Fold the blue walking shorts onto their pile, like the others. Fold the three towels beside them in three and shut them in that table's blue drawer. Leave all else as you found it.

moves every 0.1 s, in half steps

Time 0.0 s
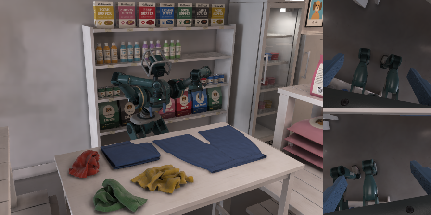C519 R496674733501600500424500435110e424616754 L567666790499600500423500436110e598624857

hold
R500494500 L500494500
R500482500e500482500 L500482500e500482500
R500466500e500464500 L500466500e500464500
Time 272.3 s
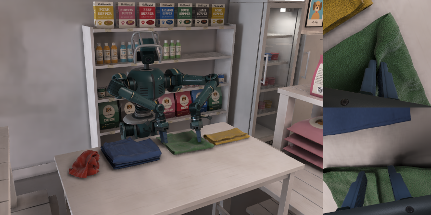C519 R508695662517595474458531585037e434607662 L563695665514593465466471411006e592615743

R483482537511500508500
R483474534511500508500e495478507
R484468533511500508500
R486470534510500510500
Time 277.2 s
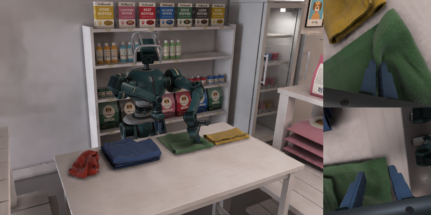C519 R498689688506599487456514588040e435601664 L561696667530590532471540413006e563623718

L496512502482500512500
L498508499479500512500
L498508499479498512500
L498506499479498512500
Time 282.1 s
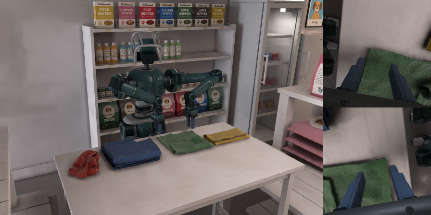C519 R499692688506599488456513589043e436602663 L554692713506599488544487411043e603612768

R504526501e516510499 L506526499e496506492
R504528501 L504526498
R506526499 L504526498502500501500
R504526498502500501500 L504526498
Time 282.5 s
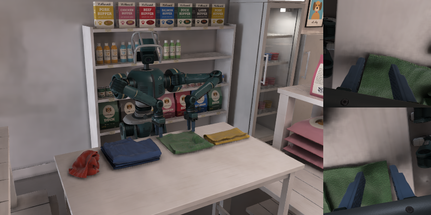C519 R500697688506599488455513589043e439605663 L554697713505599489545487411043e603614766

R504520498 L504522501
R503514500 L503514500
L501506498
R500502500 L500502500
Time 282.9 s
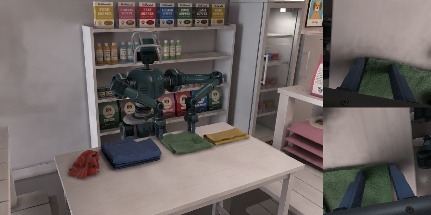C519 R500700687505599489455512589043e440607663 L555700713505599489545487411043e603616766

hold
hold
R501502498500500500496 L501502498500500500496
R501504498500500500490 L501504498500500500490
R501506498 L501504498
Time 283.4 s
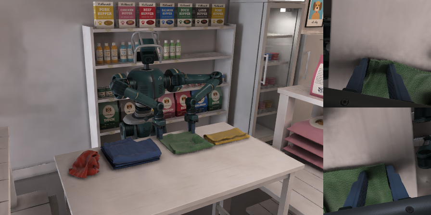C519 R501700687505599489455512589033e440608663 L555700713505599489545487411033e603616766

R501504498500500500497 L501502498500500500497
R502504497 L502504497
R501504496500500500495 L501502496500500500495
R501504496 L502502494
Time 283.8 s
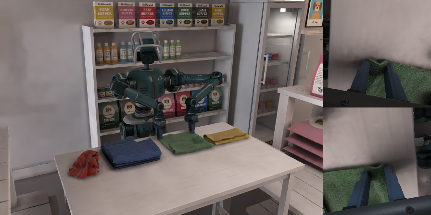C519 R501700687506599489455512589026e440608662 L555700712505599489544488411026e603616765

R501504496500500500495 L503502495500500500496
L503502495
R502502497500500500496 L502502497500500500496
hold
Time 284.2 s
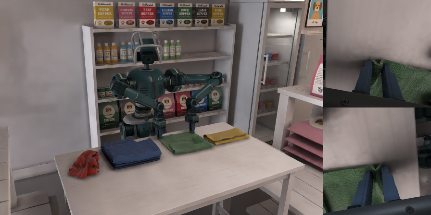C519 R501700686506599489455512589017e440608662 L556701712505599489544488411017e603616765

R501502496500500500495 L501500498501500498495
R501502496 L502502497
L501502498500500500500
R501502498 L501502498
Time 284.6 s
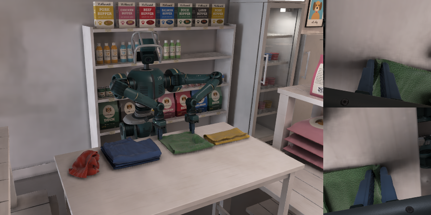C519 R501700686506599489455512589012e440608662 L556700711505599489545488411012e603616765

hold
hold
R500502500500500500494 L500502500500500500494
R500502500500500500494 L500502500500500500494
R501502498500500500494 L500502500
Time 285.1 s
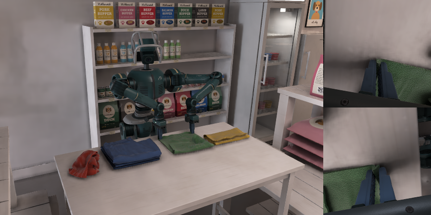C519 R501701686506599489455512589006e440608662 L556700711505599489545487411006e603616765

hold
hold
R500502500
R500502500500500500490 L500502500500500500490
hold
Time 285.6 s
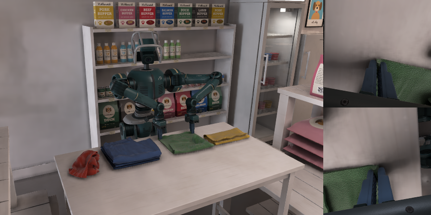C519 R501701686506599489455512589005e440608662 L556700711506599488545487411005e603616765

hold
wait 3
R501492496 L500492497
R503478490 L500478493
R503462482 L500462486
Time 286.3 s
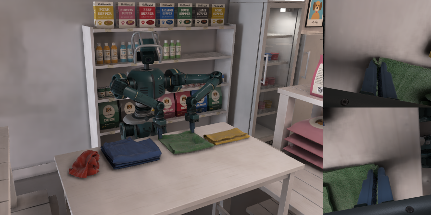C519 R502698684506599489455512589005e439607662 L556698710505599489544487411005e602615765

R503450478 L501450481
R504438473498500499500 L503438475
R507430470e476460510 L504430473498500499500e493462500
R508428471 L506426475
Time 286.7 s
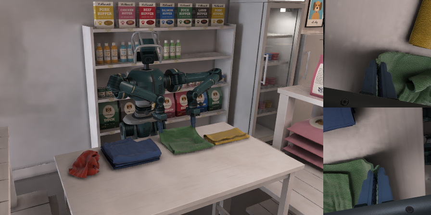C519 R502684679506599488455513589005e434600664 L557684705506599488544486411005e602610765

R509426474497500500500 L505426476
R509426474 L506426477
R510426475498500499500 L509426477498500499500
R513426475497500498500 L512424477497500498500
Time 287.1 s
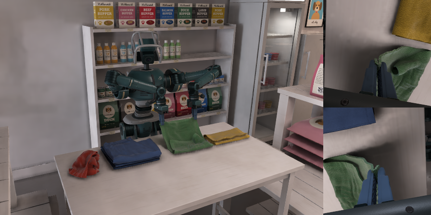C519 R504668673507599487456514588005e430594666 L558668700506599487544485411005e600603766

R513426475495500497500 L512424477495500497500
R513426475494500498500 L513426478495500497500e489468505
R513426475 L515426476e489468502
R513424475494500498500 L513424475497500498500e488470499
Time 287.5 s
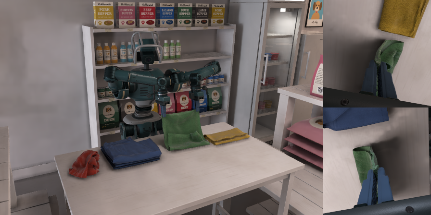C519 R507652668508598484456518588005e428589668 L561652695508598484544482412005e598597767

R515424476495500497500 L513424475494500498500e488472499
R512424479495500497500 L511424478494500498500
R511424481495500497500 L510422483495498497500
R508424486494500498500e500470520 L508424486495498497500
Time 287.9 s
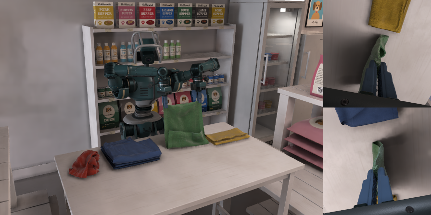C519 R509636664510598481456522587005e428584671 L563636691510598481544478413005e595591766

R505424489494500498500e501468523 L505422489495500497500
R501420496494502498500 L502422497495500497500
R499418502495502497500 L499416502493500495500
R497410508493500495500 L497410508492500497500
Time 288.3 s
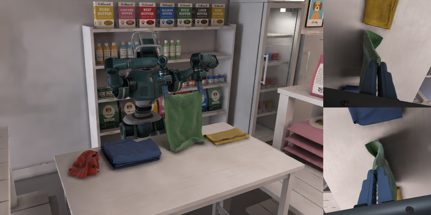C519 R509619664512597477457526587005e428577676 L563619691512596477543474414005e592586767

R493406513492500497500 L492406514492500497500e481464513
R489408519492500497500 L490408520493500495500e478462517
R488414523492500497500 L487414525493500495500e478466517
R486430527492500497500 L485430528492500497500e484474518
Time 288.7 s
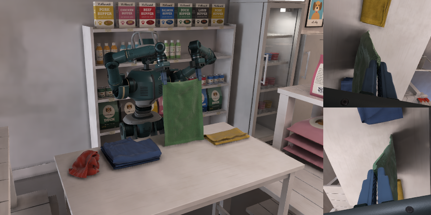C519 R507601668514595472457531585005e427571682 L561601695514595472542469415005e588579770

R485446531494500498500 L484446530
R482470536500500500500 L482468536500500500500
R477486543508500503500 L477486543508500503500
R472494553513500507500 L472494553513500507500
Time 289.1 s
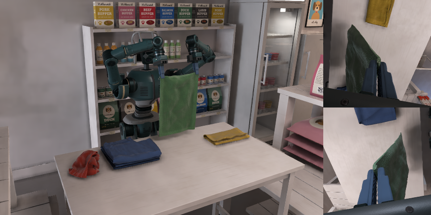C519 R503595677513596474457529585005e425567685 L556595704513596474542471414005e587576773

R465496566514500508500e483488513 L465496563514498508500
R461496575516500509500e480488515 L459496574514500508500
R456496579516500509500e480490515 L457496580516500509500
R457498580516500509500e481492513 L457498580517500510500
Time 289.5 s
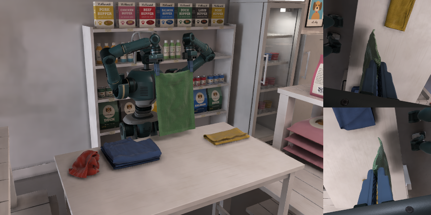C519 R495594693508598484456518588005e421565688 L549594719508598484544482412005e587575778

R460500577516500509500e482492512 L460500577517500510500
R461510575519502508500e484496506 L458510576517500510500
R460522573520502510500e484500501 L460522573517500510500
R473538552516500509500e487506493 L471538551516500509500
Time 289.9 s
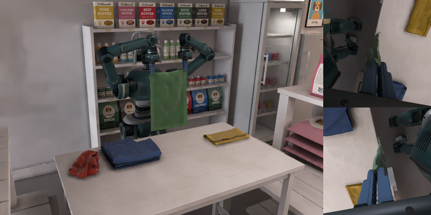C519 R487597708502600496456505589004e417564690 L541597735502600495545495411005e588575784

R486550527511500505500e492512487 L486548527511500505500
R496558509508500503500e496516482 L497558508508500503500
R499558502e497516483 L500560500
R500550500e498512486 L500552500
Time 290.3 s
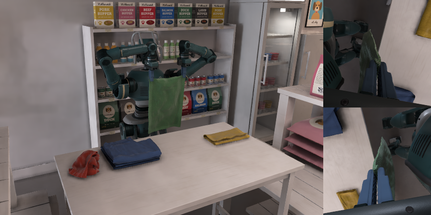C519 R486609710500600500455500589004e415567687 L540609737500600500545500411005e591579785

R500538500e499508492 L500538500
R500520500 L500520500
hold
R500500500
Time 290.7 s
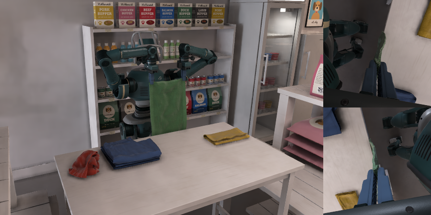C519 R486613710500600500455500589004e415568686 L540613737500600500545500411005e592581785

hold
hold
hold
hold
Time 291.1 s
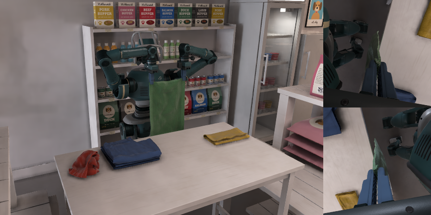C519 R486613710500600500455500589004e415568686 L540613737500600500545500411005e592581785

hold
hold
hold
hold
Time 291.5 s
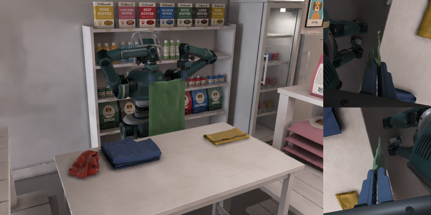C519 R486613710500600500455500589004e415568686 L540613737500600500545500411005e592581785

hold
hold
hold
hold
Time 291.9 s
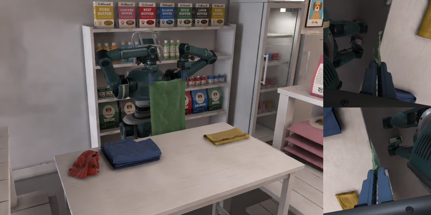C519 R486613710500600500455500589004e415568686 L540613737500600500545500411005e592581785

hold
hold
hold
hold
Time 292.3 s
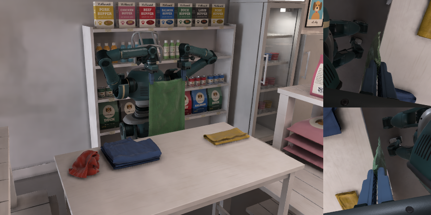C519 R486613710500600500455500589004e415568686 L540613737500600500545500411005e592581785

hold
hold
hold
hold
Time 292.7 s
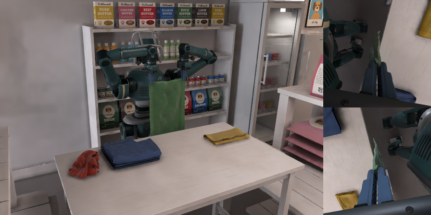C519 R486613710500600500455500589004e415568686 L540613737500600500545500411005e592581785

hold
hold
hold
hold
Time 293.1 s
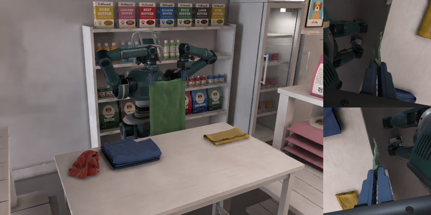C519 R486613710500600500455500589004e415568686 L540613737500600500545500411005e592581785

hold
hold
hold
hold
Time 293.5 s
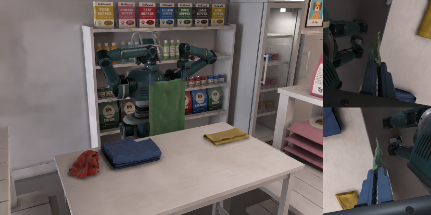C519 R486613710500600500455500589004e415568686 L540613737500600500545500411005e592581785

hold
hold
hold
hold
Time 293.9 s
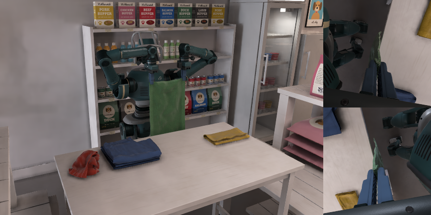C519 R486613710500600500455500589004e415568686 L540613737500600500545500411005e592581785

hold
hold
hold
hold
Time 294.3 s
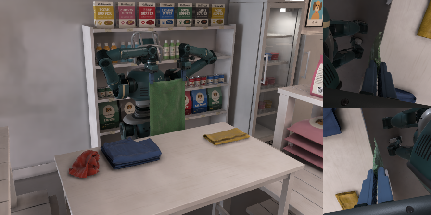C519 R486613710500600500455500589004e415568686 L540613737500600500545500411005e592581785

hold
hold
hold
hold
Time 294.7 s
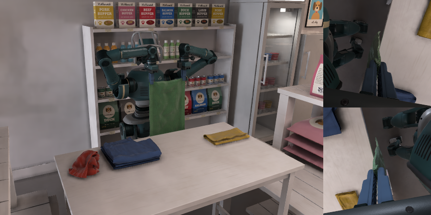C519 R486613710500600500455500589004e415568686 L540613737500600500545500411005e592581785

R504502491 L504500491
R510502480498500499500 L511502481498500499500
R517504466496500499500 L519504467496500499500
R524506456494500498500 L524506456494500498500e500500490
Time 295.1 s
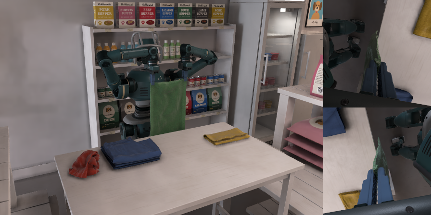C519 R488613705501600498455502589004e416569684 L542613732501600498545498411005e593581784

R530510448492500497500 L528510447493500495500
R531514443492500494500 L529514442492500494500
R530518440490500493500 L530518440489500495500
R530520440489500495500e510510490 L532520442489500495500
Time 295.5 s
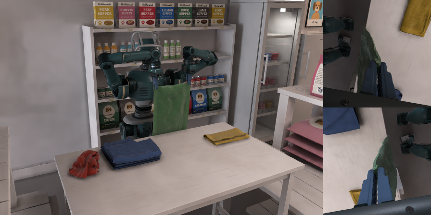C519 R494616693504600492456509589004e419571681 L548616720504600491545491411005e593582779

R531520443491500496500e513508492 L531520443491500496500
R530522445492500497500e515510489 L530522445493500495500
R528526447495500497500e516516484 L528528447495500497500
R527532448e516518484 L527532448497500498500
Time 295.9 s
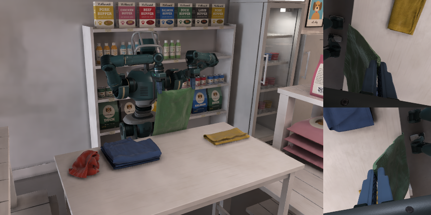C519 R500621681506599488456514589004e422574679 L554622708506599488544486411005e593584774

R526538450497500498500 L528538451497500498500
R525542451 L528542451497500498500
R525544451 L526546453
R525546451497500498500 L525546451496500499500e503514478
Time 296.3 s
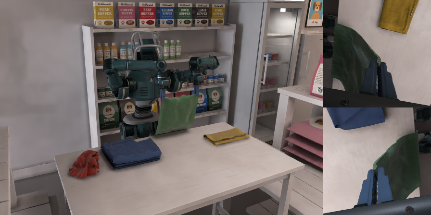C519 R506630671507599486456515588004e426579675 L559630698507599486544485412005e594588769

R526548453 L524546453e501512478
R525546454497500498500 L525546454497500498500
R524544453496500499500 L526546453497500498500
R525542451495500497500 L525542451495500497500
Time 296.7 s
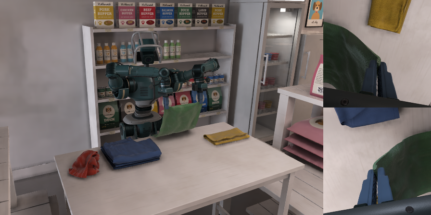C519 R511640661508598484456518588004e430584671 L565640687508598484544483412005e594591763

R525542451 L526542453
R525542451497500498500 L526542453495500497500
R526542453494500498500 L525542451
R526542453 L524542453494502498500
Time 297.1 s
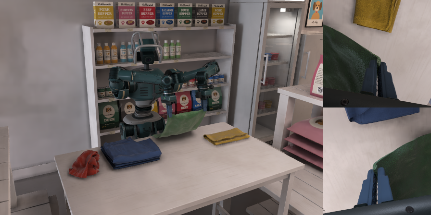C519 R516649650509598482456520588004e435590668 L570649677509598482544480413005e594595757

R525542451495500497500 L526542453
R525542451495500497500e526522494 L526542453495500497500
R526542450495500497500 L525542451495500497500
R528540451494498498500 L525540451495500497500
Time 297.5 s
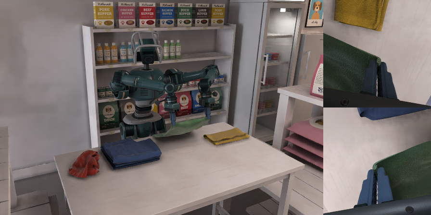C519 R521658640511597479457523587004e441595667 L575658667510597479543477413005e592600750

R526540450492500497500 L528540451492500497500e489518470
R526538450491500496500 L528540451491500496500
R526538450492500494500 L526538450491500496500
R526538450492500494500 L526538450492500494500
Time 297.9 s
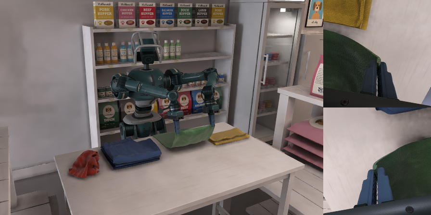C519 R526666629513596474457529586004e447602666 L580666656513596474543471414005e590605744

R527538448491500496500 L527538448492500494500
R526538450491500496500 L526538450491500496500
R525534454491500496500 L525534454491500496500
R522528459493500495500 L521528461492500497500
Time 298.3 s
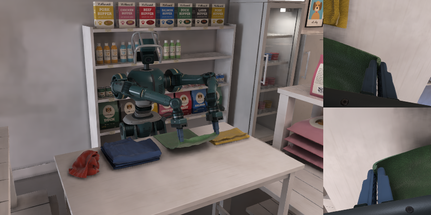C519 R532674619515594469458535584004e454610666 L585674646515594469542465416005e586611737

R518520468493500495500 L516520470495500497500
R511514478 L512514479495500497500
R505506489 L505506489
hold
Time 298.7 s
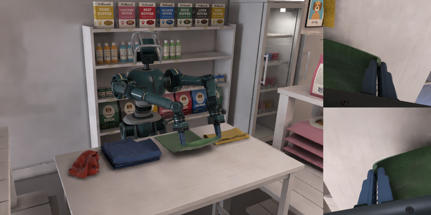C519 R533676615517593467459537583004e458614667 L587676642517593467542463417005e584614734

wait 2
R500500500
hold
R497498505 L498498503
R495496511 L495496511
R489492519 L490494520500500500500
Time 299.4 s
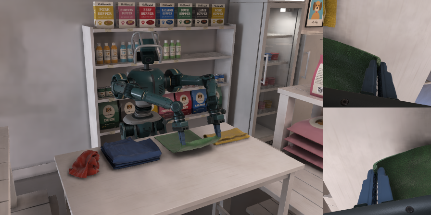C519 R533676616517593467459537583004e457613666 L587676643517593467542463417005e585614735

R485492528502500501500 L485492528502500501500
R480494538 L482492536
R478496541503500502500 L479494539503500502500
R476498544 L478498541
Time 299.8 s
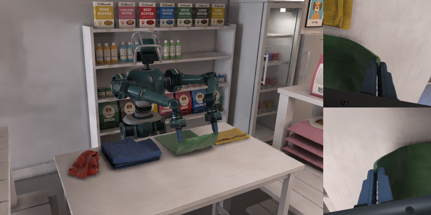C519 R530675623516593468458536583004e451608665 L583674650516593468542464417005e589611740

R476498544503500502500 L477500543
R477504543502500501500e474476499 L477504543e515484528
R477508543500500500500 L477508543
R477516543498500499500 L478516541498500499500
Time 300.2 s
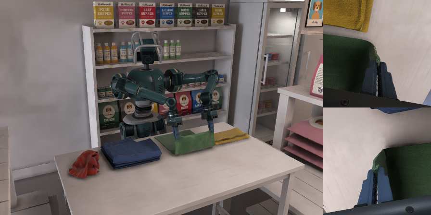C519 R525675632515594468458535584004e445604665 L579675659516594468542465416005e592608746

R480522542 L478520541
R478526541498500499500 L479526539498500499500
R479526539497500498500 L479526537497500500500
R480526538 L479528537496500499500
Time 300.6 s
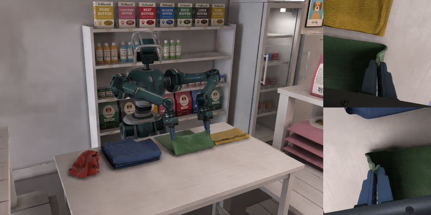C519 R521680641517593467458537583004e441602664 L574680667516593467542463417005e595608751

R480528538497500498500 L480528538497500498500
R480530538 L482530536497500498500
R482532536497500498500 L481532533497500498500
R481534533497500498500 L481536533496502499500
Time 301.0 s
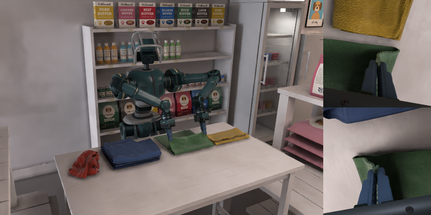C519 R517686649518592465459540582004e439603664 L571686675518592465541460418005e598610755

R482536532497500498500e506504499 L482536532496502499500e506510509
R486534527 L486534527497500498500
R489532522497500500500 L489532522
R491528516 L492528514498500499500
